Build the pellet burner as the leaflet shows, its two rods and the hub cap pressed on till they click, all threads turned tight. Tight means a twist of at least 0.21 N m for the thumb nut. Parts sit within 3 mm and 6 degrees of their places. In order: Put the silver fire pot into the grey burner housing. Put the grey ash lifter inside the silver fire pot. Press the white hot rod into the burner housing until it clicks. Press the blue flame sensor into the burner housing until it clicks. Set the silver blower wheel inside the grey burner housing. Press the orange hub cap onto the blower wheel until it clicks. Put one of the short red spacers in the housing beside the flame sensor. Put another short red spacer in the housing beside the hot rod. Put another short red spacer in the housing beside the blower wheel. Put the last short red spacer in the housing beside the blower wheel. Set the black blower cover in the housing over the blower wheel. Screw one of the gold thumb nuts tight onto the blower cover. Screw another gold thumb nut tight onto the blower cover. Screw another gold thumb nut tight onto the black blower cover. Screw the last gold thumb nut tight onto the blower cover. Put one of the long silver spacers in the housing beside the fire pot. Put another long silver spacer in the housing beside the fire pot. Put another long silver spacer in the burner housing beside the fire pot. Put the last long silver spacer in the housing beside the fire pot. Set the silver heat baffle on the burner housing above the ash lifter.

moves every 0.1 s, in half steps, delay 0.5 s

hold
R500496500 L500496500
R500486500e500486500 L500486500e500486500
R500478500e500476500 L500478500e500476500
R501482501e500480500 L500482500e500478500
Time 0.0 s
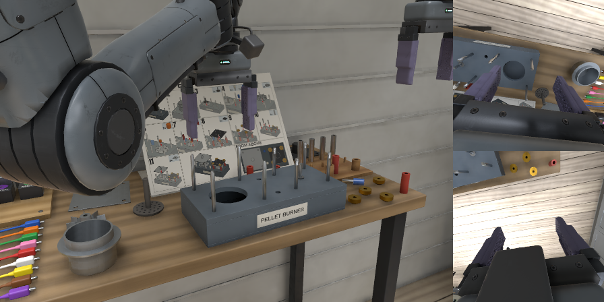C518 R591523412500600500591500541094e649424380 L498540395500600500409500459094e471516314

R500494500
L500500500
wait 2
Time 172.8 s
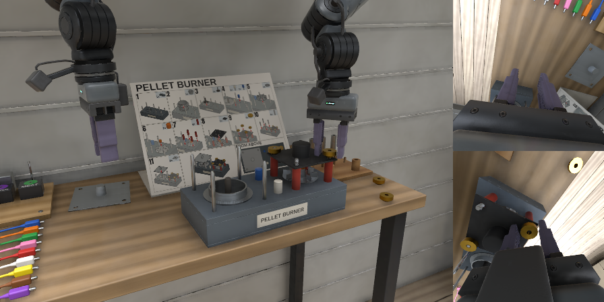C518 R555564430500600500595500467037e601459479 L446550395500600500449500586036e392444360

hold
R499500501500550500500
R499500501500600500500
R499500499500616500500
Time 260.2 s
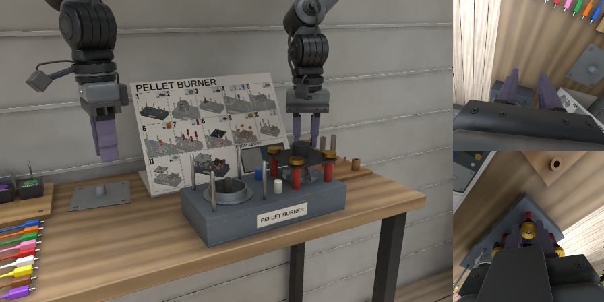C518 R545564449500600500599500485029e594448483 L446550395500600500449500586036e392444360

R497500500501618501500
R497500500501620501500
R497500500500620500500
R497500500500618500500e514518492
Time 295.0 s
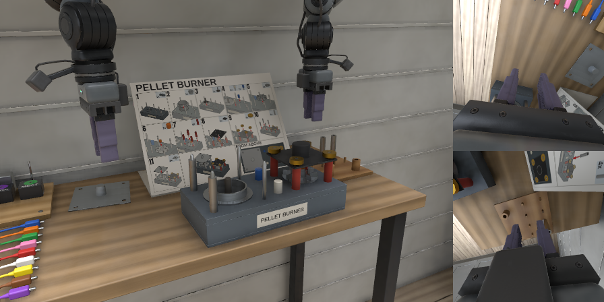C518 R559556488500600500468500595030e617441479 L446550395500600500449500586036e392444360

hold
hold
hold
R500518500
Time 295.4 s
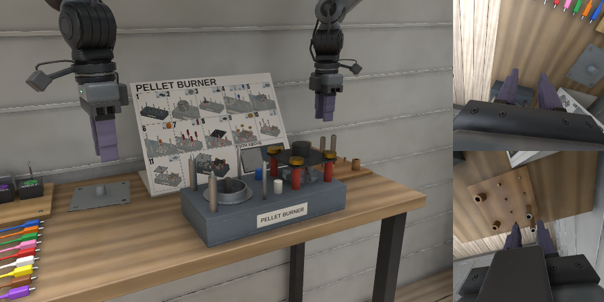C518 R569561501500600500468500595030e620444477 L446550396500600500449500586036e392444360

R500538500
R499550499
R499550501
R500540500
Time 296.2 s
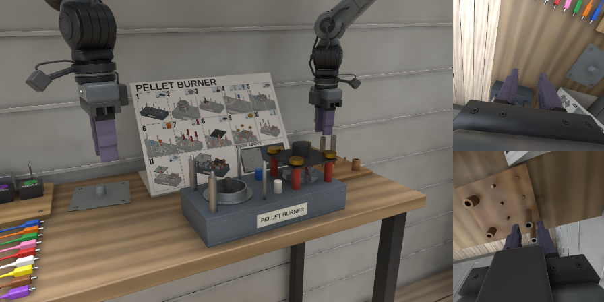C518 R570571501500600500468500595030e616450478 L446550395500600500449500586036e392444360

R500500500500500500478
hold
hold
hold
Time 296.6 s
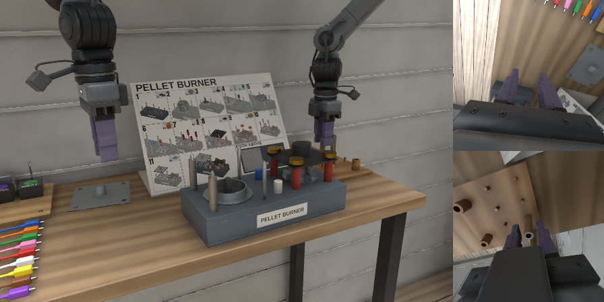C518 R570579501500600500468500595030e614454477 L446550395500600500449500586036e392444360

hold
hold
hold
hold
R500476500
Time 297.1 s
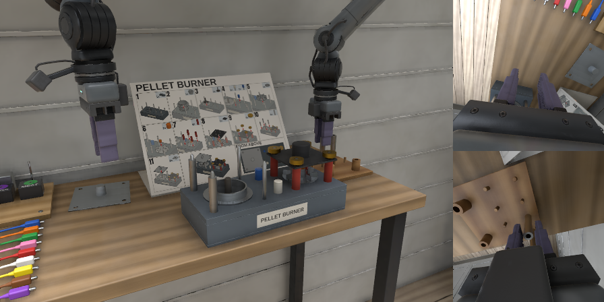C518 R570579502500600500468500595025e614454477 L446550395500600500449500586036e392444360

R495452494
R474444472
R448448445
R431456430
R429462427e470490512
R427464426e459492514
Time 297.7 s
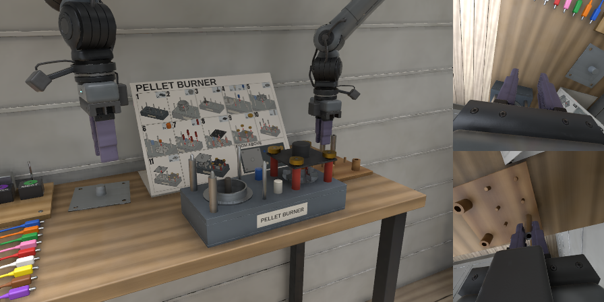C518 R570579501500600500468500595015e615453477 L446550395500600500449500586036e392444360

R427466423e450496514
R427466423
R427464426
R429464424
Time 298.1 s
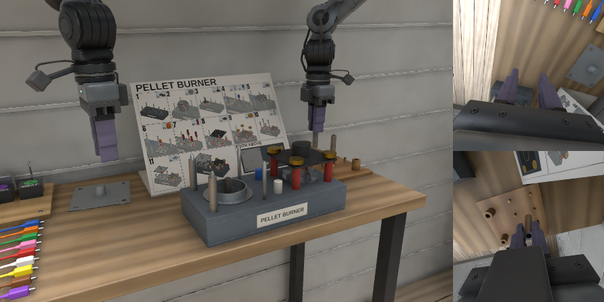C518 R562567493500600500468500595015e616449478 L446550395500600500449500586036e392444360

R429466424
R429466424e414496505
R429466424
R427464426
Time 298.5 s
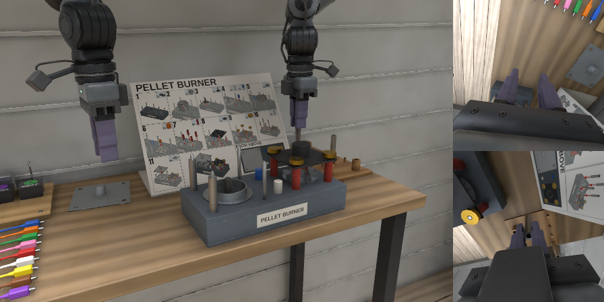C518 R544558474500600500468500595015e605448481 L446550395500600500449500586036e392444360

R427466423e393478488
R429466424e387462483
R434470433e397462476
R455494452e430482478
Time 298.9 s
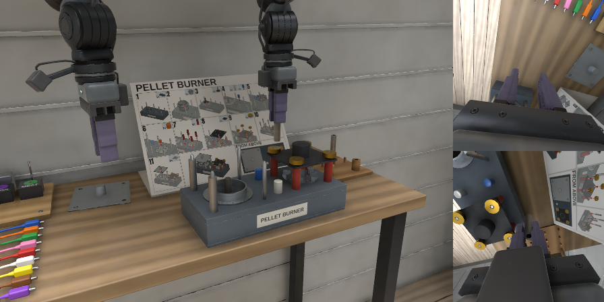C518 R528550458500600500468500595015e589448483 L446550395500600500449500586036e392444360

R477518475e464506485
R492518491
R499506499
hold
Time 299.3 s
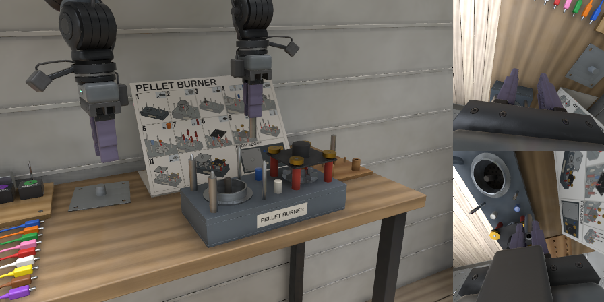C518 R512543441500600500468500595015e566444480 L446550395500600500449500586036e392444360

hold
R500502500
R500506500
R501508501
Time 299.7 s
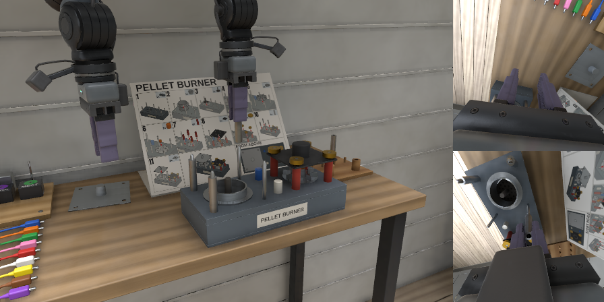C518 R505544434500600500468500595015e555443477 L446550395500600500449500586036e392444360

R501510501
R500510500
R500510500
R500510500
R500508500
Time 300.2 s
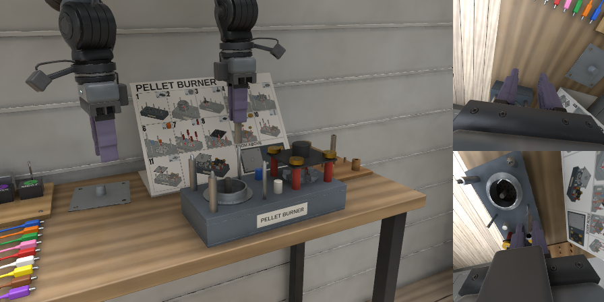C518 R505544434500600500468500595015e556443477 L446550395500600500449500586036e392444360

R500504500
hold
hold
R500520500
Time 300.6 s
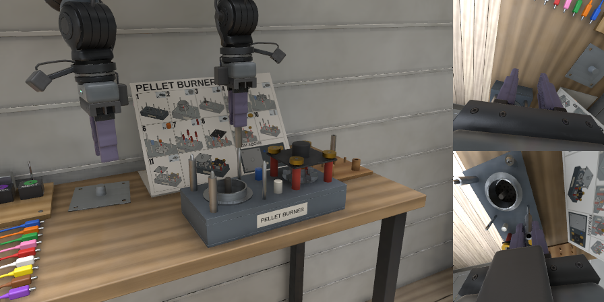C518 R506547434500600500468500595015e556445477 L446550395500600500449500586036e392444360

R500540500
R500550500
R500550500
R500550500
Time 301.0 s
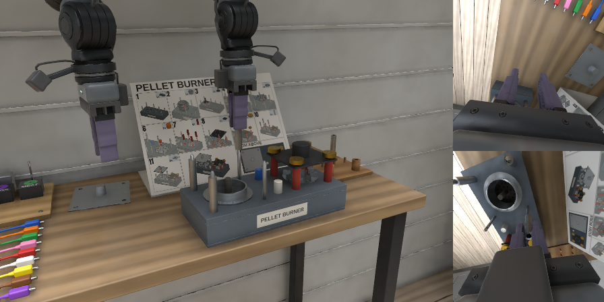C518 R506548434500600500468500595015e556445476 L446550395500600500449500586036e392444360

R500548500e493524490
R500538500
R500524500500500500515
R500510500
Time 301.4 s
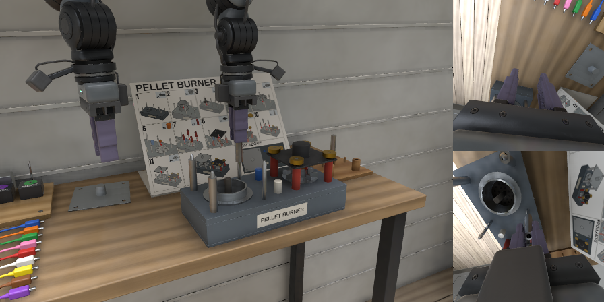C518 R506557434500600500468500595015e555450475 L446550395500600500449500586036e392444360

hold
R500502500
hold
hold
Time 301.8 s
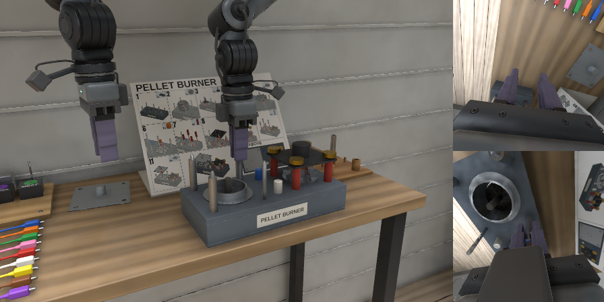C518 R506566434500600500468500595015e554456473 L446550395500600500449500586036e392444360

hold
hold
R499474499
R501450501
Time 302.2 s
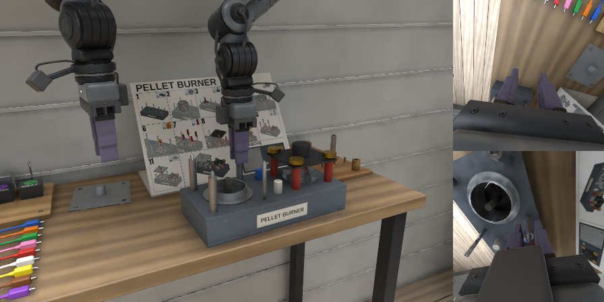C518 R506567434500600500468500595029e554457473 L446550395500600500449500586036e392444360

R516442517
R536448535
R556468557e567460533
R572490570e584468531
R578502574e591478524
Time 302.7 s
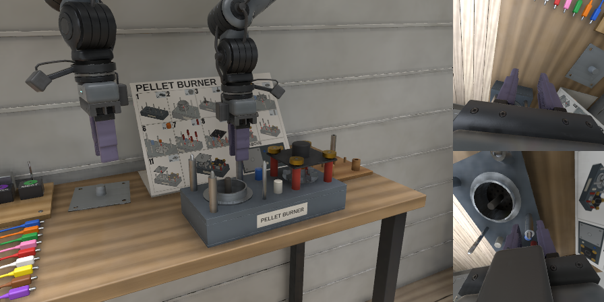C518 R505563434500600500468500595030e554456473 L446550395500600500449500586036e392444360

R577506576500498500500e594480518
R577508576e593484511
R578508574e592480507
R577508576e591486500
